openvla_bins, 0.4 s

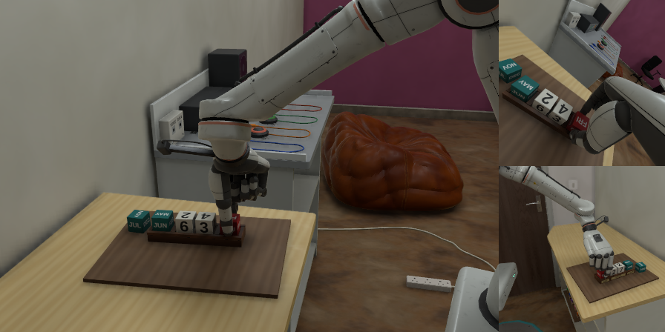R -40 113 1056, 2 93 38, 13 -38 92, 18, tips 22 39 177, 21 93 178, 9 64 89, -14 61 79, -31 60 72. Camera 562, -2 -92 -38

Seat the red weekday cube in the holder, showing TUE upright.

128 128 128 128 128 128 43 128 120 129 127 137 129 128 128 128 128 128 128 128 128 128
